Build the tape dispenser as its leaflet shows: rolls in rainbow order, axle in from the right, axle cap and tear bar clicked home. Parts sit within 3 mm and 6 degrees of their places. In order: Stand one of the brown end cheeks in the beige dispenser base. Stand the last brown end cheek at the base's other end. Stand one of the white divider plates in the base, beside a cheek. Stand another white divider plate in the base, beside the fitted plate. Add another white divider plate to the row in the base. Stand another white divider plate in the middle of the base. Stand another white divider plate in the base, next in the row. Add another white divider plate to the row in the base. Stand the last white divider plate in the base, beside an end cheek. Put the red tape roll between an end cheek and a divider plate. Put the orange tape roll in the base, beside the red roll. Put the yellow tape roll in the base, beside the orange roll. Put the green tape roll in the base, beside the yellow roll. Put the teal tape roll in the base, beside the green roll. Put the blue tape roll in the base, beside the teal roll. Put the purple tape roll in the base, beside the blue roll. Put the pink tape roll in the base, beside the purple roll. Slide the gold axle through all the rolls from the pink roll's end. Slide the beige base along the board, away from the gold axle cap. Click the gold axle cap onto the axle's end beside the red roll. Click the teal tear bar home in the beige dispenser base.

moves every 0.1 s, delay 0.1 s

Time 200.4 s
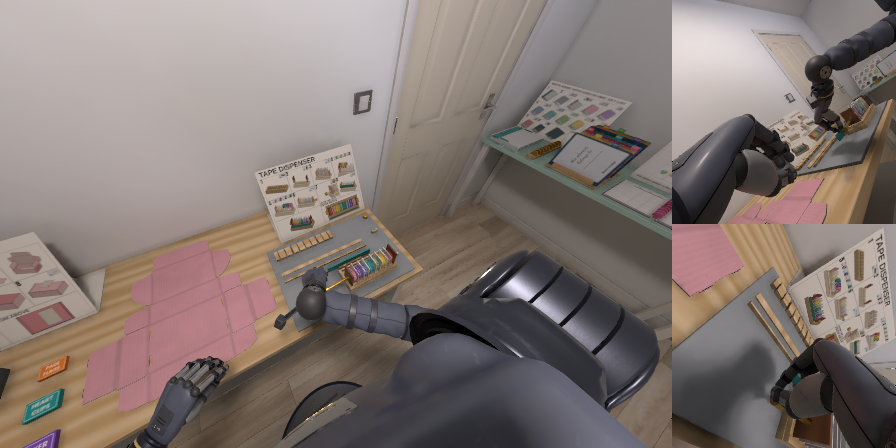C549 R486672332536592518453500588000t519541623i517553624m507545565r490542558l478541553e561629287 L430656273536562570472579445005t515463625i521443625m504443626r487442622l472441609e403605160 E466549

R497501498504499493500m500500499l500500499
R497503496505498492500t497502499i500498499m500500501r500500501l500500501
R499505494505497492500t497491501i499508501m500500502r500500503l501499504
R500505495503498494500t497482501i498517501m500499507r500499504l501498506
R501502498t498482501i498518501m500499504r500498507l500499503
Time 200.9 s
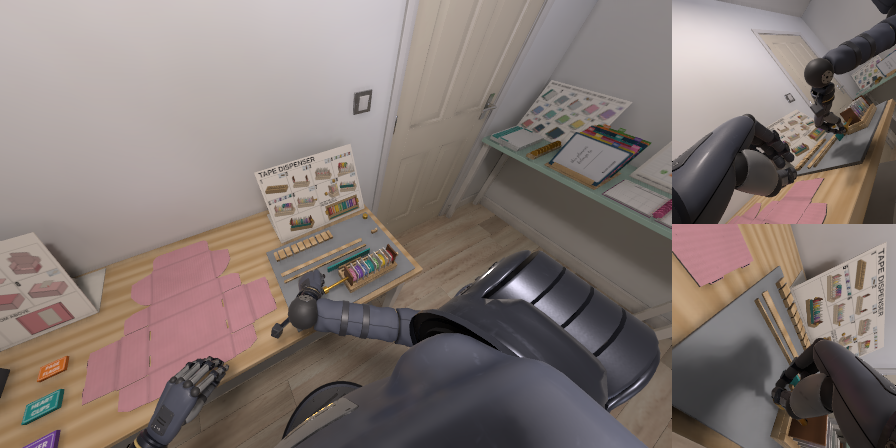C549 R486673330546585527450500587000t516538624i516556625m507544566r490542559l479541555e556630287 L430656273536562570472579445005t515463625i521443625m504443626r487442622l472441609e403605160 E466549

R504500502i499512500m500500503l500500502
R507500504m500500502l500500502
R508500504t500498500r500500502
R508500504m500500502
R505500503m499500502
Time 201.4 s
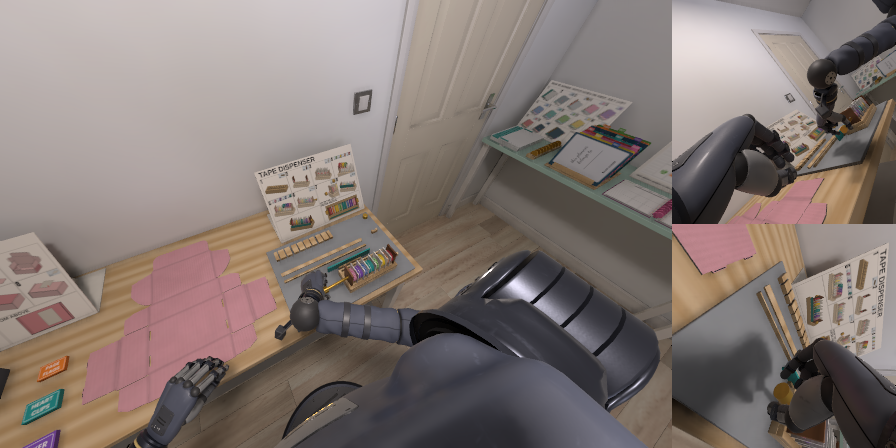C549 R489673332547584527450500587020t515522624i515572625m507544572r490540566l478540559e559629287 L430656273536562570472579445005t515463625i521443625m504443626r487442622l472441609e403605160 E466549

hold
Rm500500502
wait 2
R499498499500501501500
R497497499499501502500t500503500i500498500
Rt500505500i500496500
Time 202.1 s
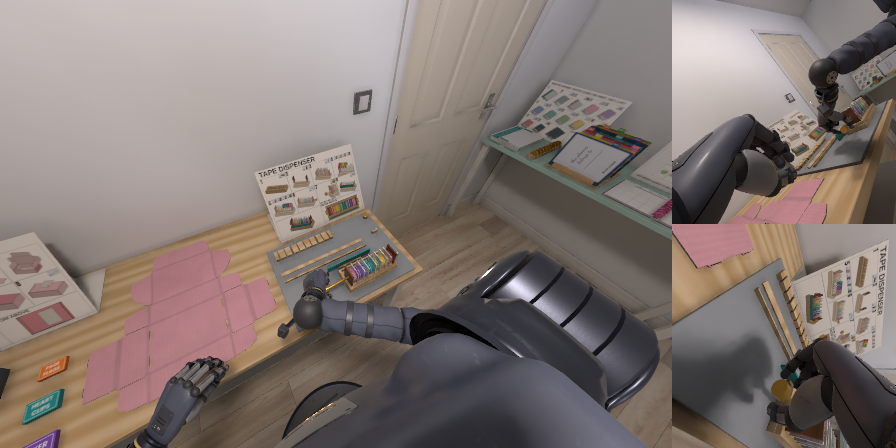C549 R489673332546585526451500587021t515522624i515572625m507544574r490540566l478540559e559629287 L430656273536562570472579445005t515463625i521443625m504443626r487442622l472441609e403605160 E466549

R499499500t500505500i500496500
Rt500505500i500496500
Rt500504500i500496500
Rt500504500i500496500
Rt500504500i500496500
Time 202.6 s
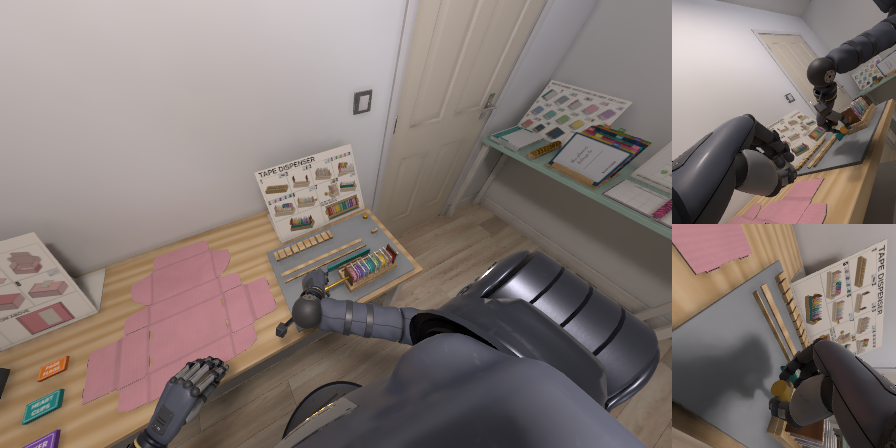C549 R488672332546585526451500587011t515529624i515567625m507544574r490540566l478540559e559629287 L430656273536562570472579445005t515463625i521443625m504443626r487442622l472441609e403605160 E466549

Rt500501500i500499500
Rt501506498i501493498m500500499r500500498
Rt501512496i502488496m500500497r500500497l500500497
Rt501514496i502487496l501500497
R500499500500500501500t501514496i502487496m500500497r500500497
R499498500499501502500m500500497r500500497l501501498
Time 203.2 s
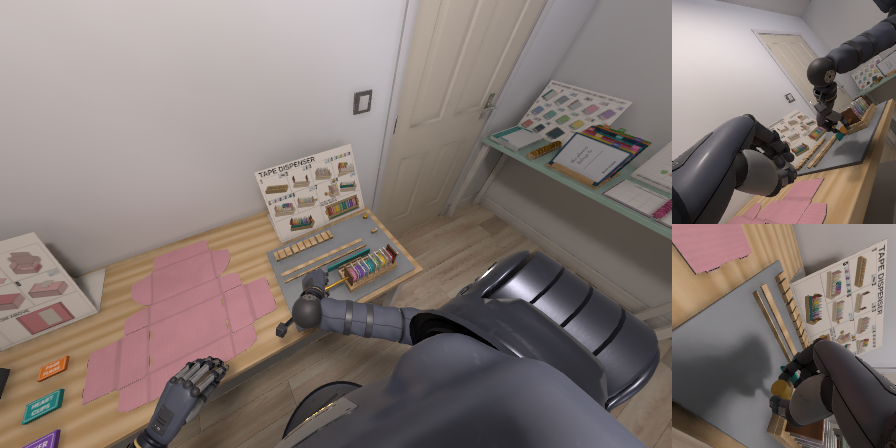C549 R488672332546585526451500587008t515531624i516564625m507544572r490540563l479540556e559629287 L430656273536562570472579445005t515463625i521443625m504443626r487442622l472441609e403605160 E466549

R499497500499501503500m500500497l500501498
R499497499499500502500m500500497r500500497l500500498
R499498499499500501500m500500497l500500498
Rm500500497r500501497l500501498
hold
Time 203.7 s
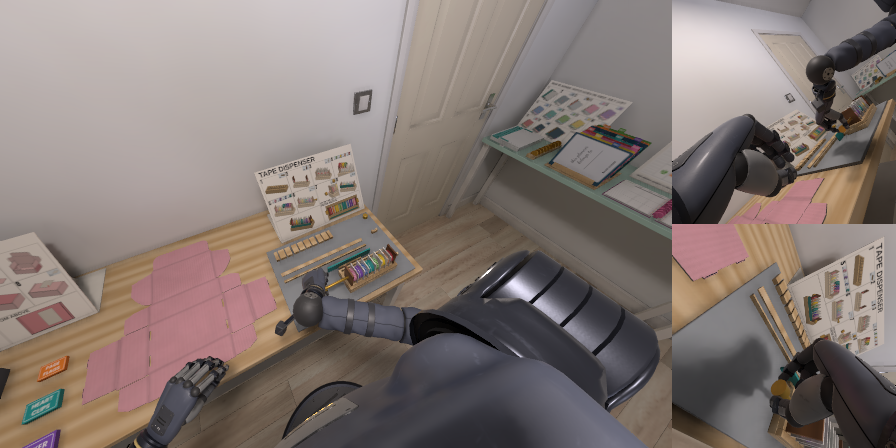C549 R488671332543587524452500588008t515531624i516564625m507544567r490540559l479540553e559629287 L430656273536562570472579445005t515463625i521443625m504443626r487442622l472441609e403605160 E466549

Rm500500497r500501498l500501498
hold
R504500502
R509500504m500501499r499501499
R511500505
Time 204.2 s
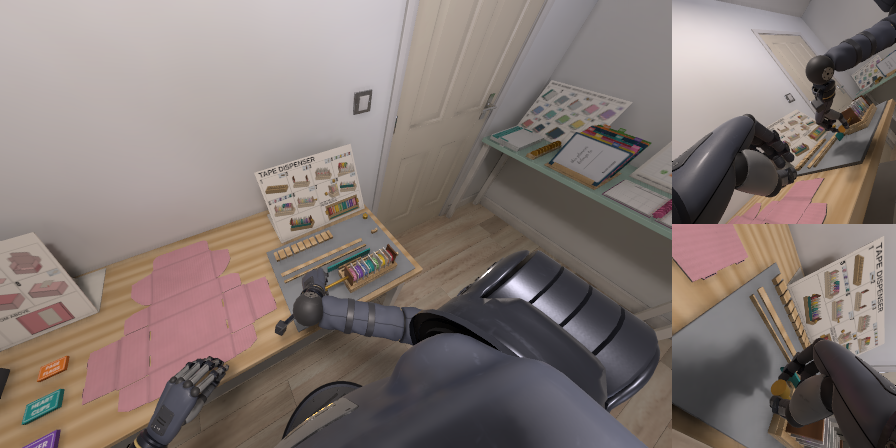C549 R489671332543587524452500588008t515531624i516564625m507544563r490541557l478542551e561629287 L430656273536562570472579445005t515463625i521443625m504443626r487442622l472441609e403605160 E466549

R511501506e511496505
R508500504r500502499
hold
R500500500
hold
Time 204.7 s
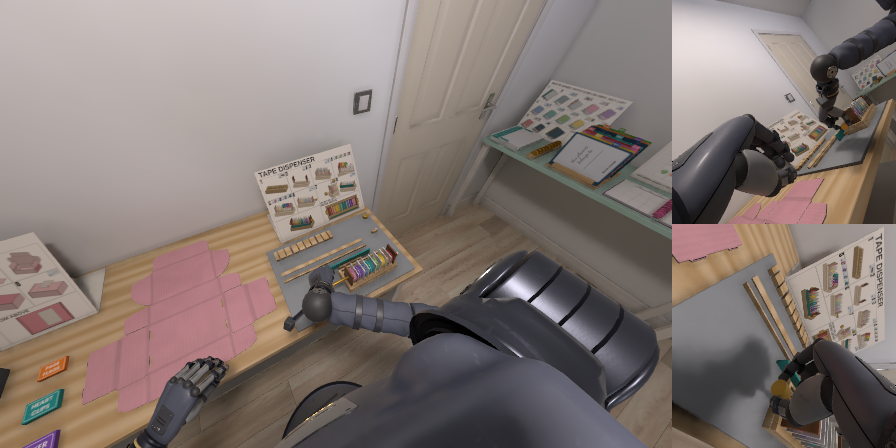C549 R493671334543587524452500588009t515531624i516564625m507545563r490543556l478542551e564628288 L430656273536562570472579445005t515463625i521443625m504443626r487442622l472441609e403605160 E466549

hold
hold
hold
R505500503
R509500506
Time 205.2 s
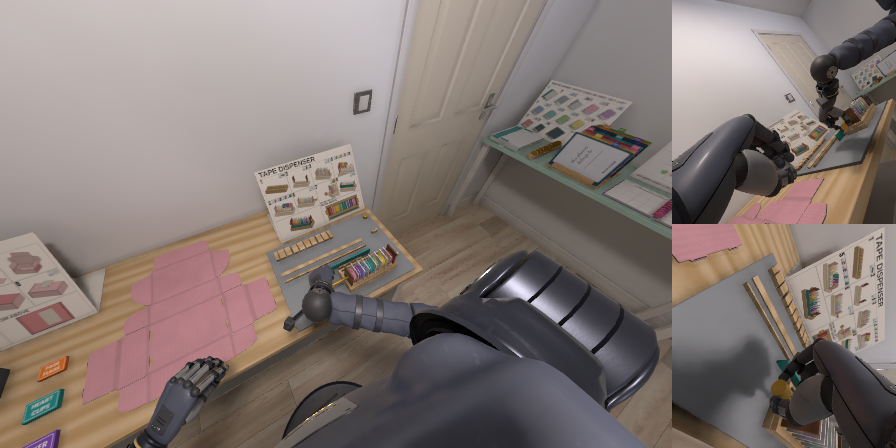C549 R493671334543587524452500588009t515531624i516564625m507545563r490543556l478542551e565627289 L430656273536562570472579445005t515463625i521443625m504443626r487442622l472441609e403605160 E466549

R511500506
R512500506
R512500507
R511500506
R511500506
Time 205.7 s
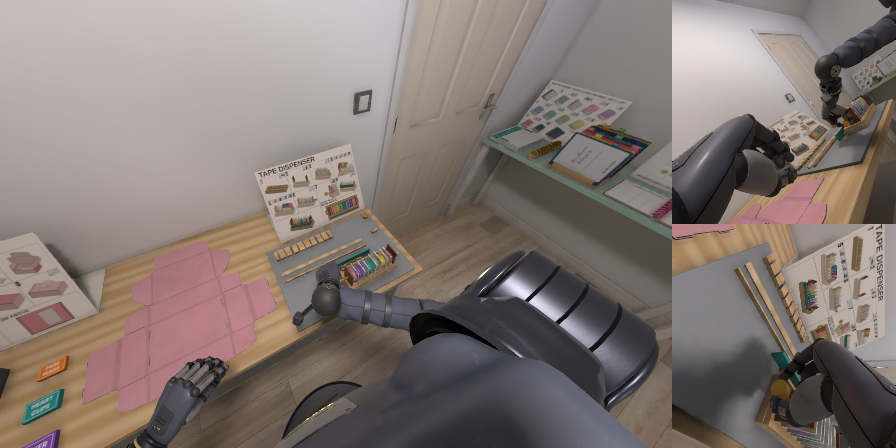C549 R499672338543587524452500588009t515531624i516564625m507545563r490543556l478542551e571625290 L430656273536562570472579445005t515463625i521443625m504443626r487442622l472441609e403605160 E466549

R511500507
R511500507
R510500505
R506500503
hold
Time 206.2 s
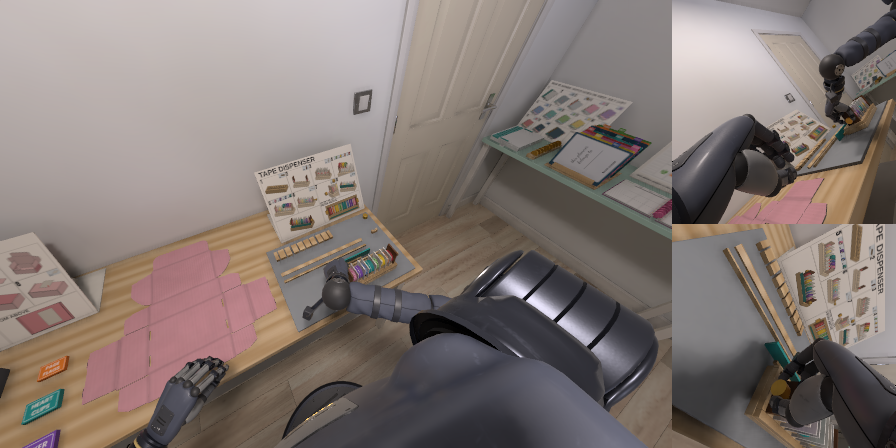C549 R505672341543587524452500588009t515531624i516564625m507545563r490543556l478542551e575623291 L430656273536562570472579445005t515463625i521443625m504443626r487442622l472441609e403605160 E466549

R500500500
Rt502514496
hold
R502500501
R503500502t502510497i501491497
Rt500503499i500497499
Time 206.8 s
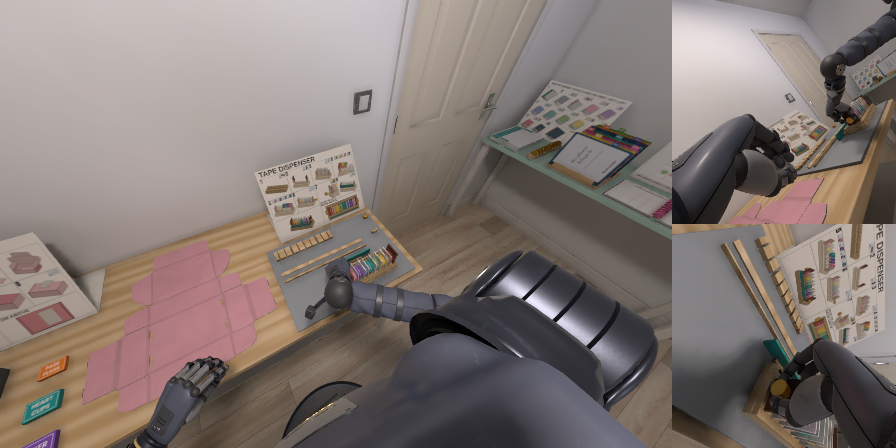C549 R506672342543587524452500588009t516531624i516565625m507545563r490543556l478542551e576622291 L430656273536562570472579445005t515463625i521443625m504443626r487442622l472441609e403605160 E466549

Rt500499500i500501500
Rt499498500i500502500
Rt500497500i501503500
Rt500496500i500504500
Rt500494500i500504500m500499505r500498503l501498502
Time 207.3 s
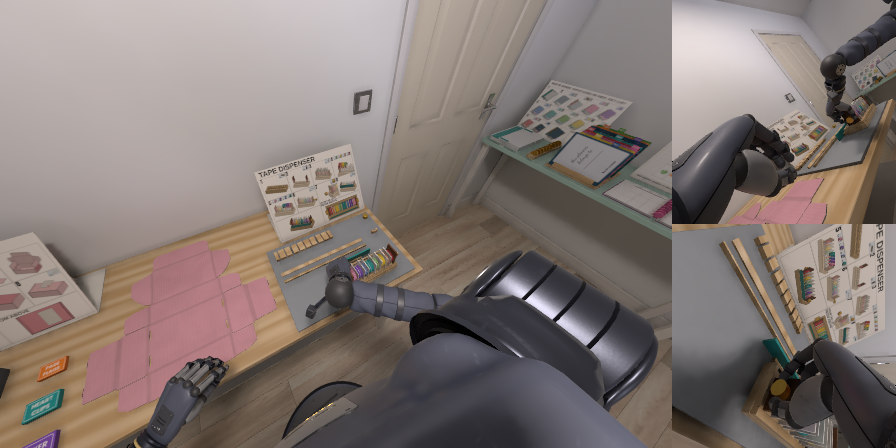C549 R506672342543587524452500588014t515527624i516568625m507545563r490543556l478542551e576622291 L430656273536562570472579445005t515463625i521443625m504443626r487442622l472441609e403605160 E466549

Ri499502500m500498507r500499503l500498505
Rm500499508r500498506l500499504
Ri499500500m499500506r500499503l500499503e498505489
R499500500m499501504r500500502l500500502e494510476
Ri500501500m500500502r500500502e491512469
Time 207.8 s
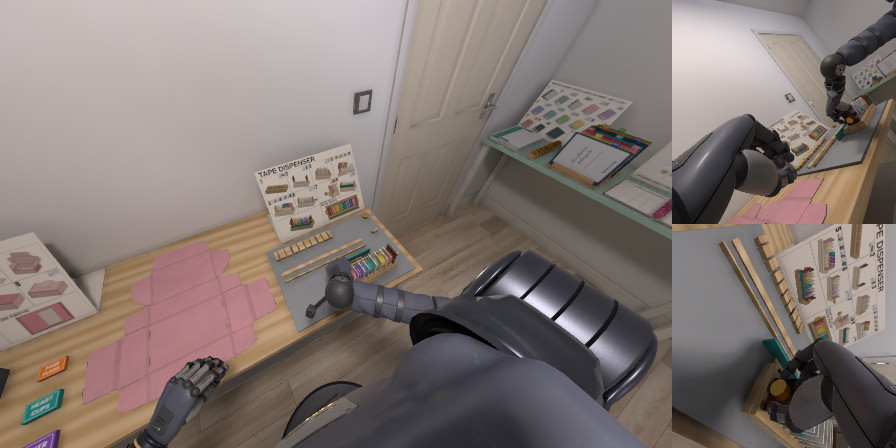C549 R506672342543587524452500588019t515523624i515571625m506543573r490541561l478539556e574624286 L430656273536562570472579445005t515463625i521443625m504443626r487442622l472441609e403605160 E466549

Rm500500502l501500502e489511467
Rr500500502l501500502e487510466
R498497498500500501500r500500502e486509472
R492489495r500500502l500500502e488506485
R490478496499500503500e493503497
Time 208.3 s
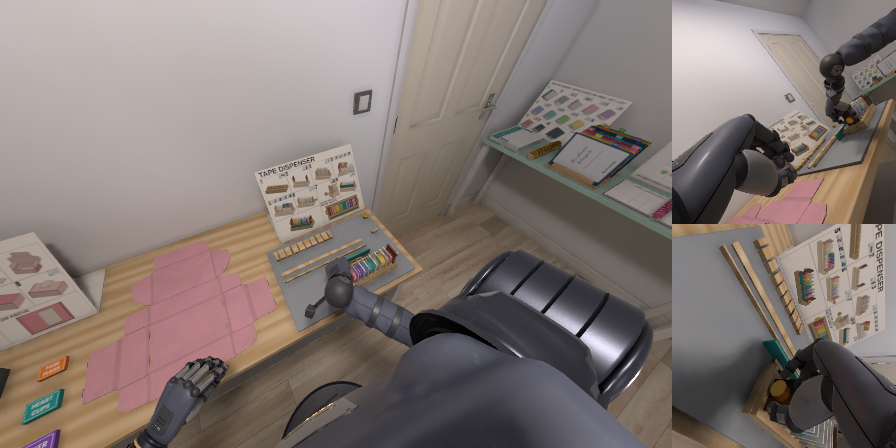C549 R504670341542588523452500588020t515523624i515572625m506543574r490541565l479539559e567629271 L430656273536562570472579445005t515463625i521443625m504443626r487442622l472441609e403605160 E466549

R497464503497500508500r500499501
R511461511495500513500r500499501
R528470518494500516500
R540482523494500517500
R546492526494500517500
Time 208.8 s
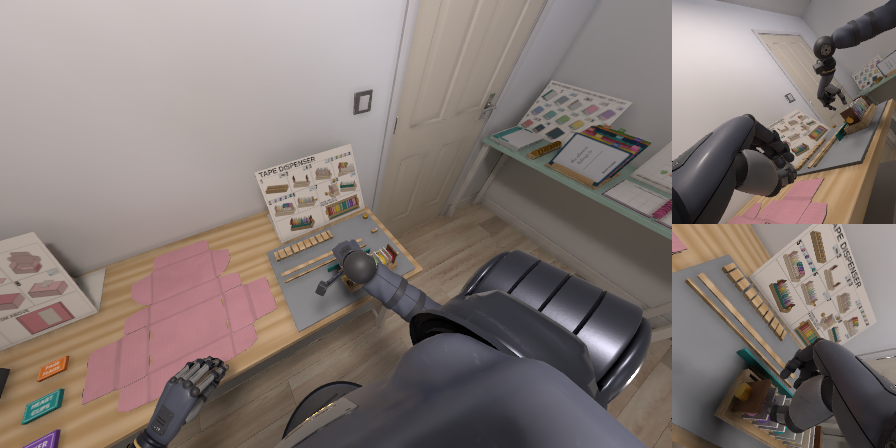C549 R513654347519597515452496588020t515523624i515572625m506543574r490540566l478539560e580624274 L430656273536562570472579445005t515463625i521443625m504443626r487442622l472441609e403605160 E466549

R549498527493500517500
R550500527493500517500
R550499528494500517500
R550500528494500517500
R549501527494500517500e529465509
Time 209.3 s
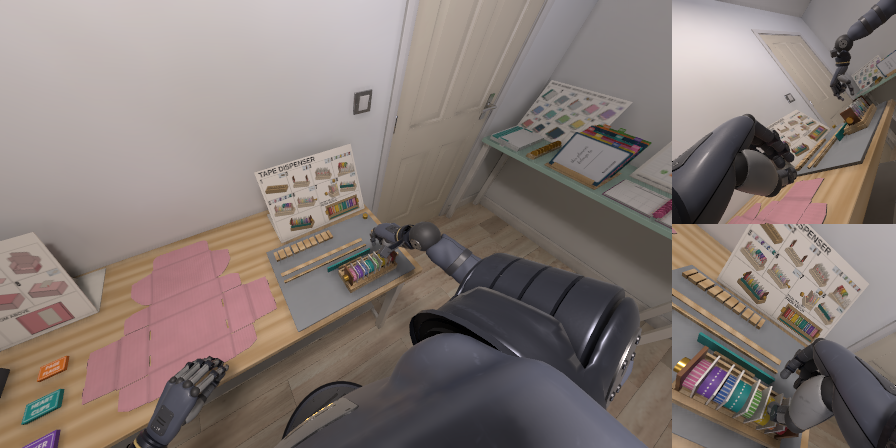C549 R539653362487599503454492588020t515523624i515572625m506543574r490540566l478539560e604604275 L430656273536562570472579445005t515463625i521443625m504443626r487442622l472441609e403605160 E466549

R546504526494500517500e515479508
R539513522494500517500e500497508
R525530514495501515500e487515506
R510543506496501511500
R500542500498500507500
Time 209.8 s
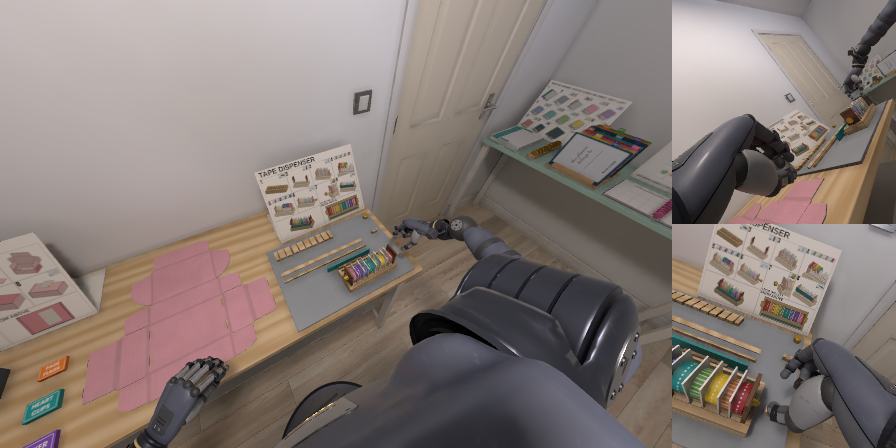C549 R556665371460591493457488590020t515523624i515572625m506543574r490540566l478539560e603605279 L430656273536562570472579445005t515463625i521443625m504443626r487442622l472441609e403605160 E466549

R495535497499499504500
R494529497
R494522496
R490512494
R486504492
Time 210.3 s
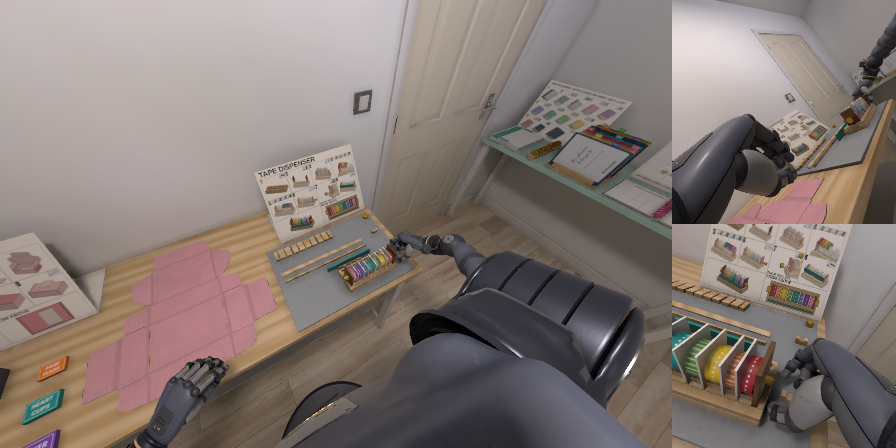C549 R552679370456590492457487589020t514523624i515572625m506543574r490540566l478539560e595613280 L430656273536562570472579445005t515463625i521443625m504443626r487442622l472441609e403605160 E466549

R484500490
R482501488t504502500i500499500
R481501489t504507499i501493499m500500498r500500498l501500498
R481500489t505512498i502488498m500500497r500500497
R481500489t505513498i502487498m500500497l501500497
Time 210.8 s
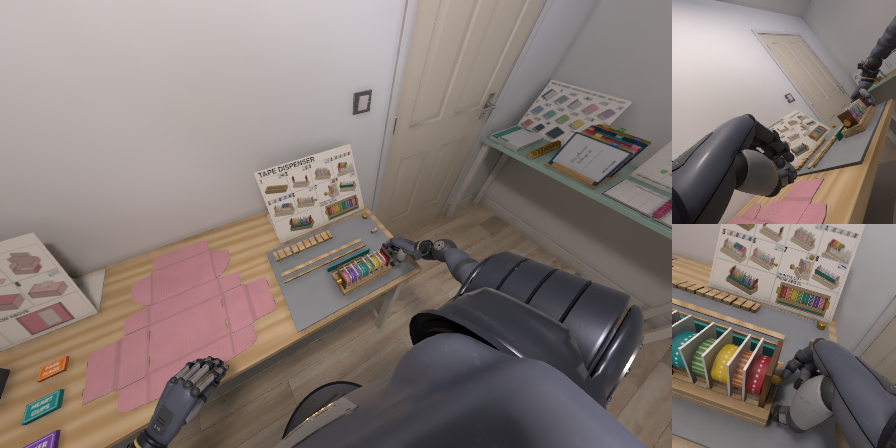C549 R544680365457590493457487589013t512527623i515568624m506543572r490540564l479539558e595614276 L430656273536562570472579445005t515463625i521443625m504443626r487442622l472441609e403605160 E466549

R481500489t504507499i501493499m500500497r500500497
R482500489t502499501i500498500m500500497r500500497l501500497
R485500490t502494501i500502500m500500497r500500497
R490500494t502493502i500504501m500500497r500501497l500500498
R495500497t502493501i500505501m500501498r500501499l500501499
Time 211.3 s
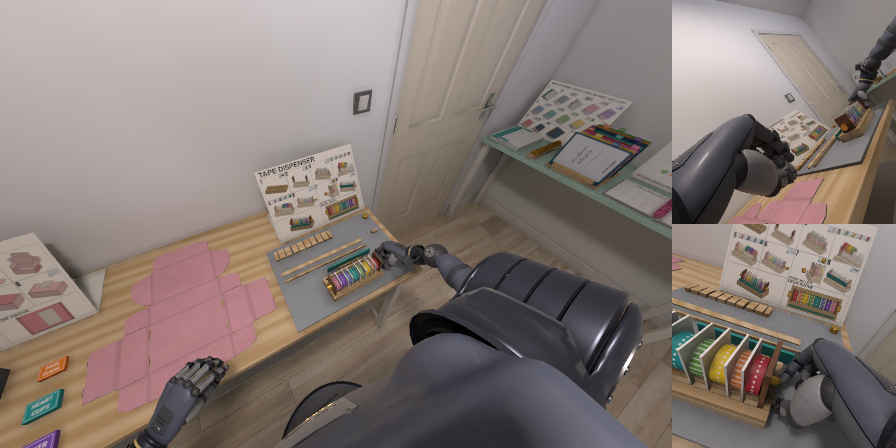C549 R537680361457590493457487589007t513531623i516563624m506543568r490540560l479539555e594614274 L430656273536562570472579445005t515463625i521443625m504443626r487442622l472441609e403605160 E466549

Rt502494501i499505501m500501500
Rm500500502r500501502l500500501
R500498499t503496501i500504501m500500503l500500502
R508494504t503496501m500500503r500500503l500499502
R514488512m500500503l500500502
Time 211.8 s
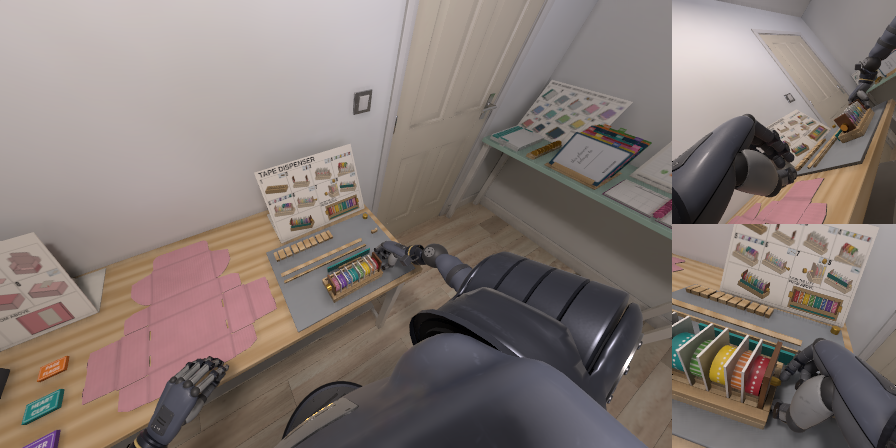C549 R539679362457590492457487589016t514525624i516569625m506544570r490541562l479540556e595614274 L430656273536562570472579445005t515463625i521443625m504443626r487442622l472441609e403605160 E466549

R512478522502499497500t501497500i500502500
R506474529504497494500t500498500i499502500m500500502r499500502l500500502e511485525
R498483532507494490500m500500502
R492494533509492487500m500500502r500500502l500500502
R490498533509492486500m500500502r500500502
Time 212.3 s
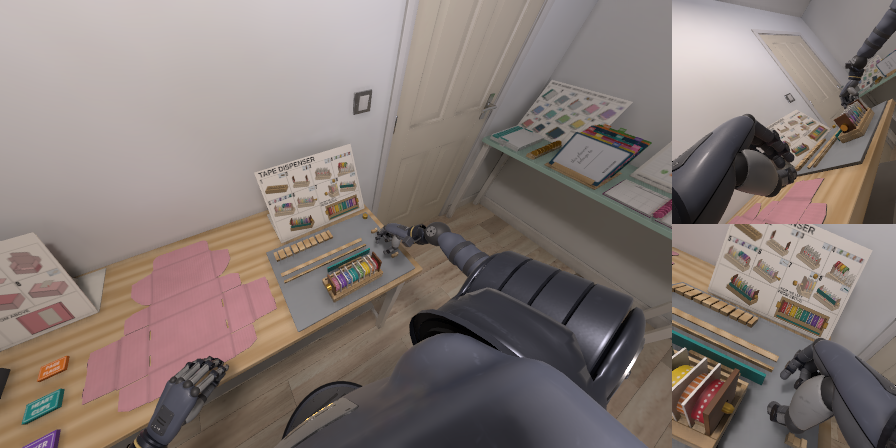C549 R541670378470595498448485584020t515523624i515571625m506543573r490541565l478540559e597608288 L430656273536562570472579445005t515463625i521443625m504443626r487442622l472441609e403605160 E466549

R490498532510493486500l501500501
R491499532510493487500
R491500532510492487500
R491500532510492486500
R490500532510492486500
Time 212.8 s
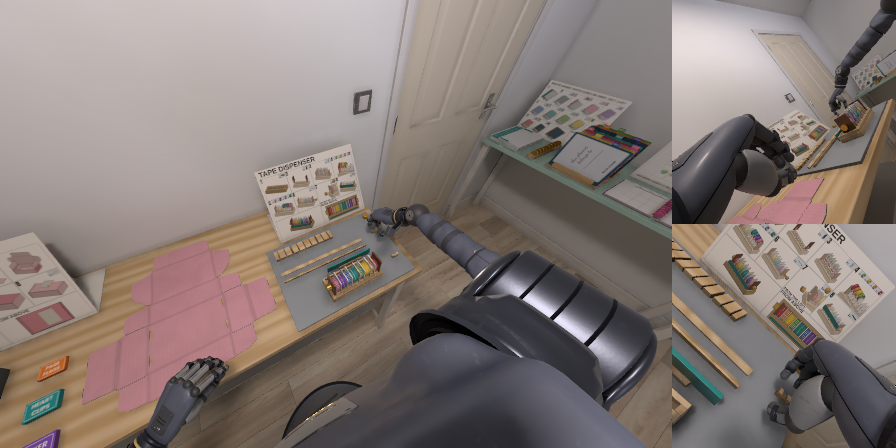C549 R537670396495599514432487572020t515523624i515571625m506543574r490541566l479540560e589608304 L430656273535562570472579445005t515463625i521443625m504443626r487442622l472441609e403605160 E466549

R490500531510492487500
R491500531510492487500
R491500532510492486500
R491501531510493486500
R491505530509493487500
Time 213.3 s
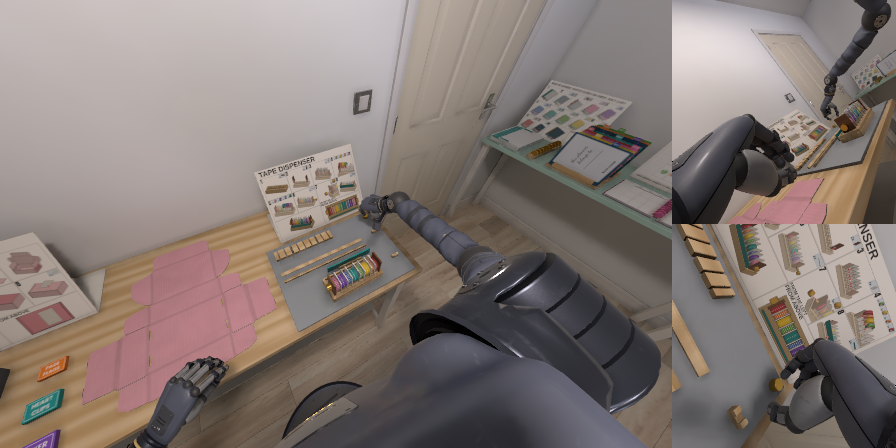C549 R533670415518593532419495559020t515523624i515571625m506543574r490541566l479540560e575608316 L430656273536562570472579445005t515463625i521443625m504443626r487442622l472441609e403605160 E466549

R492509527508493489500
R495516517506496493500
R498518507503498496500
R500511502
hold
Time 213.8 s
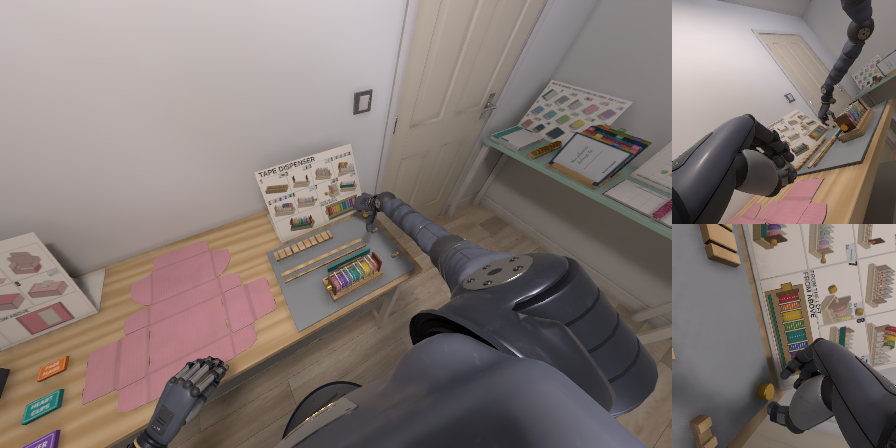C549 R531677424526587541415501553020t515523624i515572625m506543574r490541566l479540560e564608322 L430656273536562570472579445005t515463625i521443625m504443626r487442622l472441609e403605160 E466549

hold
hold
R501505502501500501500
R502510504
R502512503501500500500
R501511501
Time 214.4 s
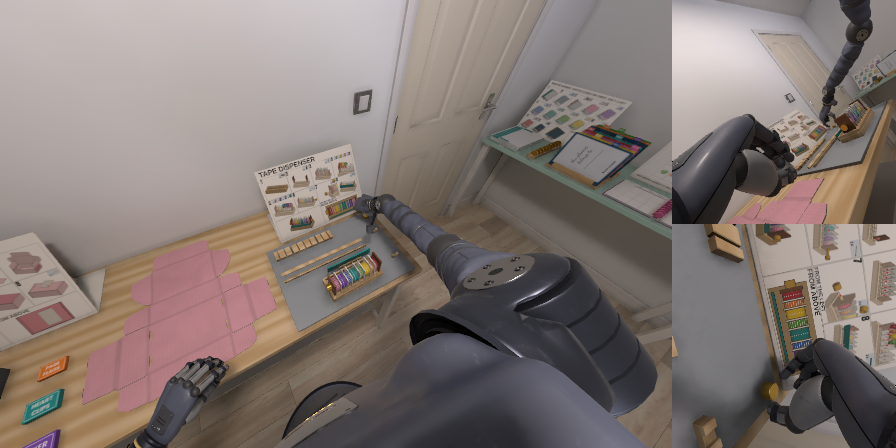C549 R531679425526587542415499553020t515523624i515572625m506543574r490541566l479540560e563608323 L430656273536562570472579445005t515463625i521443625m504443626r487442622l472441609e403605160 E466549

R500506500
hold
hold
Rt500503500i500497500
Rt500504500i500496500
Ri500496500
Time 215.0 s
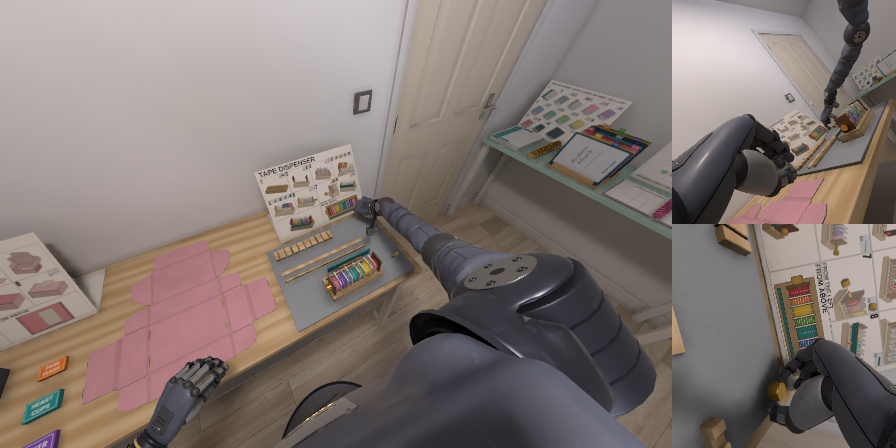C549 R531682425526587543415499552018t515524624i515570625m506543574r490541566l479540560e560608324 L430656273536562570472579445005t515463625i521443625m504443626r487442622l472441609e403605160 E466549

Rt500503500i500496500
Rt500503500i500496500
Ri500495500
Rt500503500i500495500
Rt500503500i500497500
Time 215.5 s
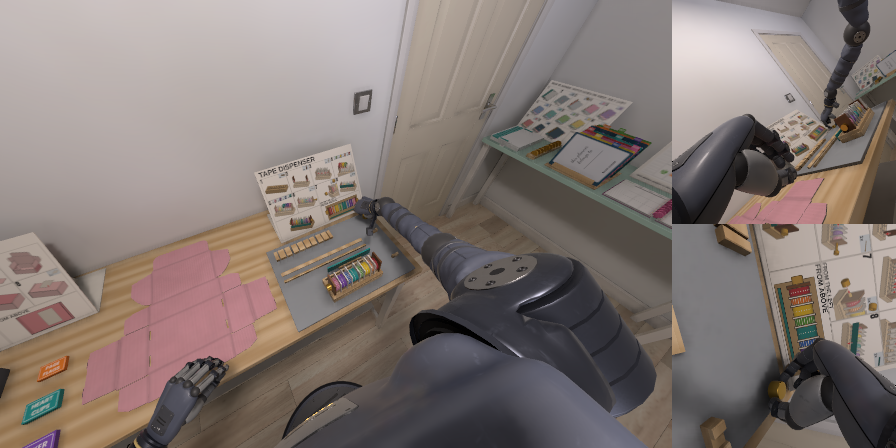C549 R531682425526587543415499553011t515528624i515565626m506543574r490541566l479540560e560608324 L430656273536562570472579445005t515463625i521443625m504443626r487442622l472441609e403605160 E466549

Rt500504499i501496499
Rt501509498i502491497m500500497r500500497l500500498
R500498500499501500500t501513496i502486495
R501488500496502504500i502487496m500500497r500500497l501500497
R502477500492503509500t501514496m500500497r500500497
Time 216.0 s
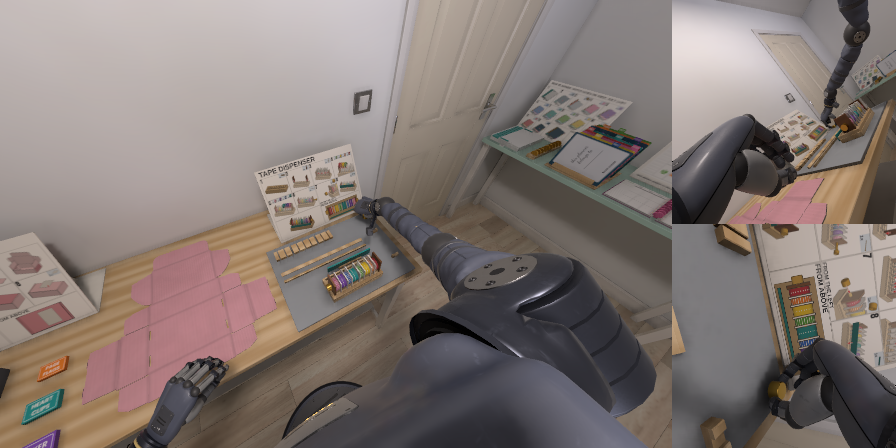C549 R531681425525587541415499553008t515529624i516562625m507543572r490541564l479540558e562607324 L430656273536562570472579445005t515463625i521443625m504443626r487442622l472441609e403605160 E466549

R503473497489503511500t501512497i502489497m500500497l501500498
R504475493488504512500t500508498i500493498m500500497r500500497l500500498
R507481488488504513500t500506499i500494499m500500497l500500498
R508488483488504513500t501508498i501492498m500500497r500501497l500500498
R510494478487504513500t501509498i502490497m500500497l500501498
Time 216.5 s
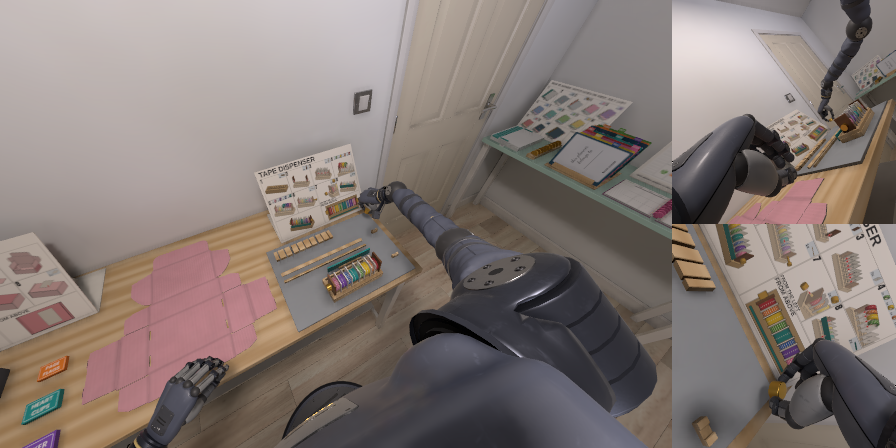C549 R533670421509597523420493559009t515529624i515563625m507544568r490540560l479540555e569604324 L430656273536562570472579445005t515463625i521443625m504443626r487442622l472441609e403605160 E466549

R511497475487504513500t501511497i502489496m500500497r500501497l500501498 L501500501500501500500
R512499474488504513500t501512496i502488496m500501498l500501498 L508503510500503500500
R512501473488504513500t501514496i502487496m500501498r500501498 L517506520499506501500
R512501474487505512500l500501499 L525508530498510501500
R512501474487505512500r499501499 L531509537498512501500
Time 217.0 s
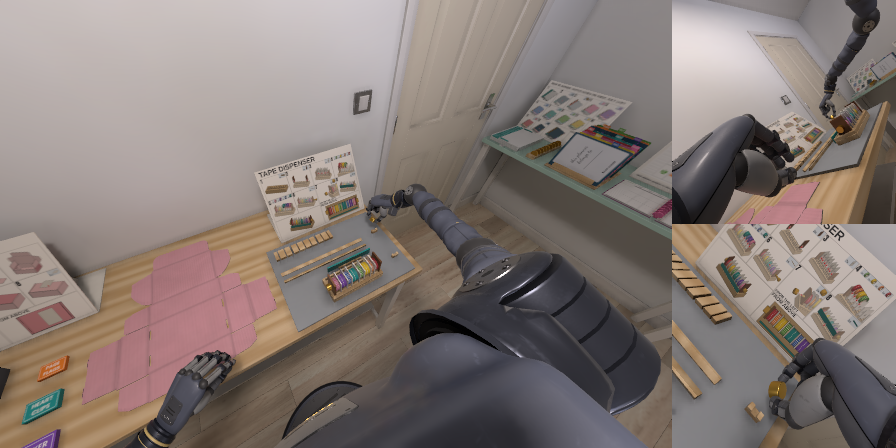C549 R539668405483599498428489569009t516530624i516562625m507545563r490542556l478541552e581605316 L436658279540563567467578447005t515463625i521443625m504443626r487442622l472441609e401610170 E466549

R512501474487504513500 L533510540498513502500
R512502473487504513500 L534511540498513502500
R512502473488504513500 L534511540498513502500e501515556
R511502472488504513500 L535511540497513502500e505512558
R512502472487504513500 L535510541497513502500
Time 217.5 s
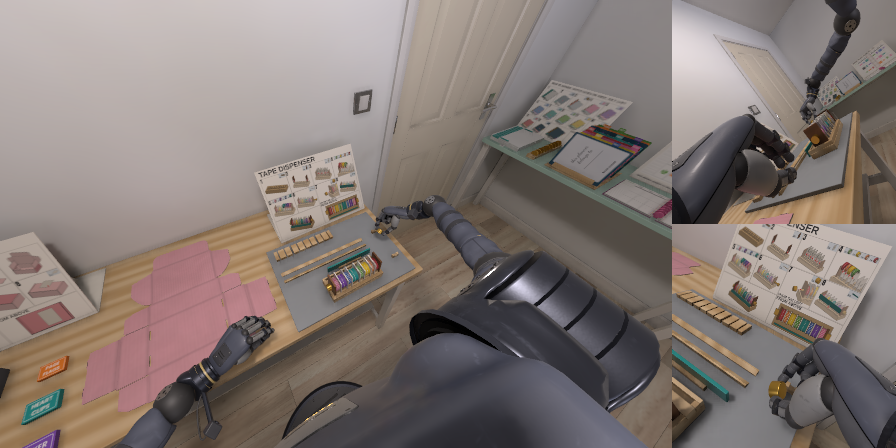C549 R544668389459588478437489577009t516530624i516563625m507545563r489542556l478542551e587607306 L455664301553566553453575454005t515463625i521443625m504443626r487442622l472441609e401619200 E466549

R512502473487504513500 L534510541498513502500
R511502473487504513500 L533510539498512502500
R511502473488504512500 L532510536498511502500
R509504474488504512500 L528508528499508502500
R505506475488504513500t501511497i501489497r500501500 L523506520499505502500
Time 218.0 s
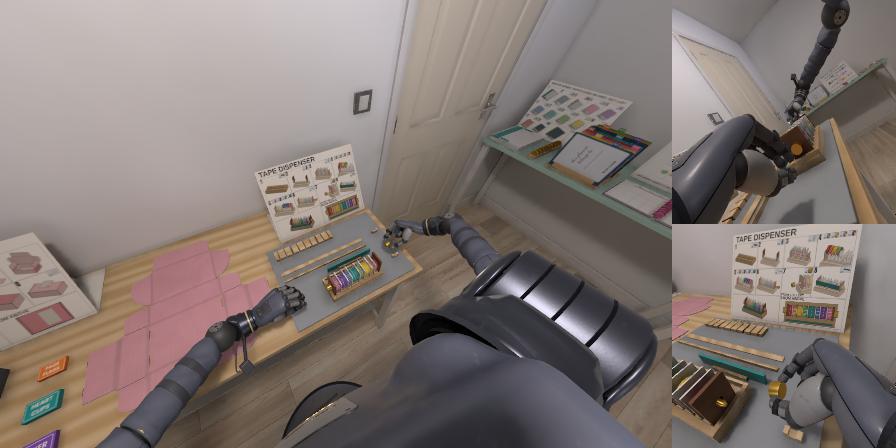C549 R550669373437569464446494584009t516530624i516563625m507545563r489542556l478542551e590610298 L474670321562570537441572464005t515463625i521443625m504443626r487442622l472441609e411620231 E466549

R496509478489503512500t501509498i500490497 L519505515
R488510483490503509500t501505499i500495499 L517504512500501500500
R484507487494502506500m500500501r500500501 L516504510
R484503490l501499501 L515503509
R490501494m500500502r500499501 L509502505
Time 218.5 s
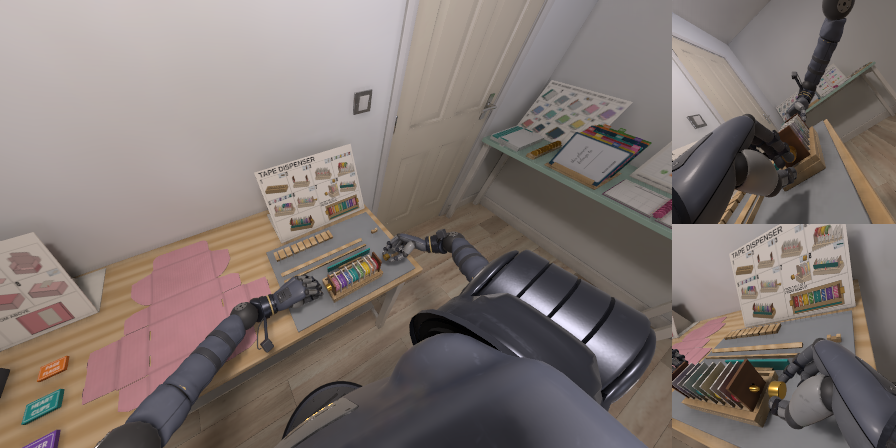C549 R545672363424550458451499587010t516529624i515563626m507545563r490543556l478542551e587615293 L485673329562570534439571466005t515463625i521443625m504443626r487442622l472441609e421619241 E466549

R498500498499500500500 L503501501
hold
hold
R498499499501499500500 L501500501
R496499498 L502500501
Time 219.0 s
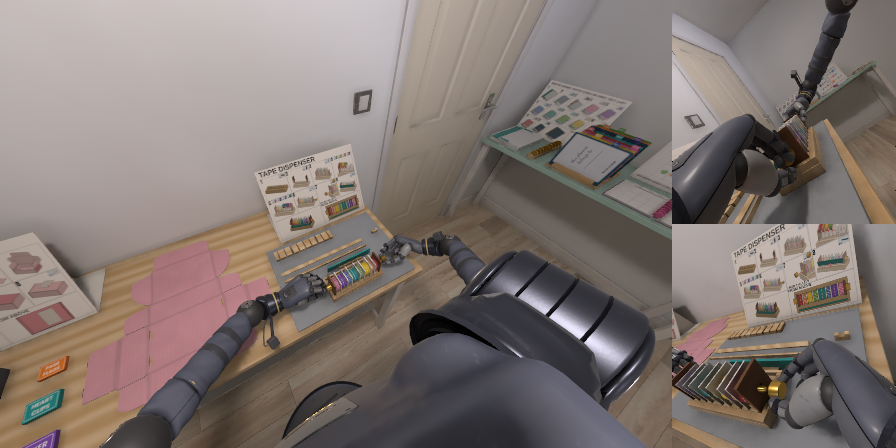C549 R543672362424549458451500587009t516529624i515563626m507545565r490542557l479541552e587615293 L487673330562570534439571466005t515463625i521443625m504443626r487442622l472441609e421620241 E466549

R496499497 L503499501
R496499497 L502499501
R495500497 L501500501
R495500497e504499497 L501500501
R495500497e504498497 L502500501m500499500
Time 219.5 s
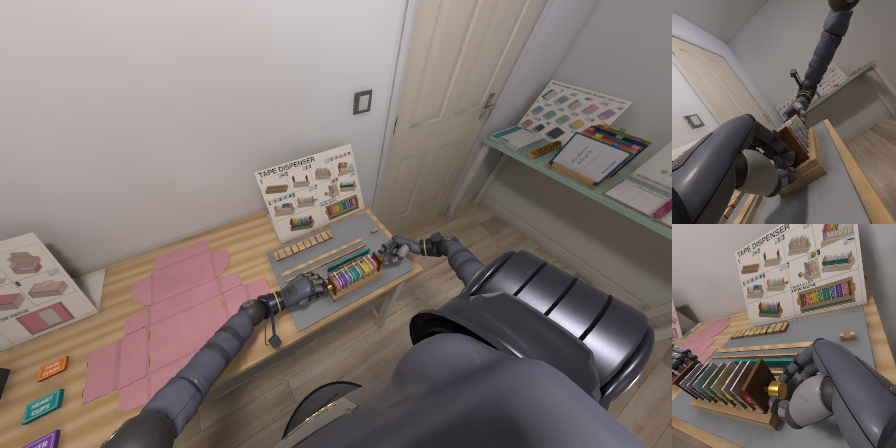C549 R540672361424550458451499587009t516529624i515563626m507545565r490542557l479541552e588615291 L488673330562570534439571466005t515463625i521443625m504444625r487442622l472441609e422620242 E466549

R496500497e501500497 L502500501
hold
Lm500497501
hold
Lm500496501
Rt500504499i501495498
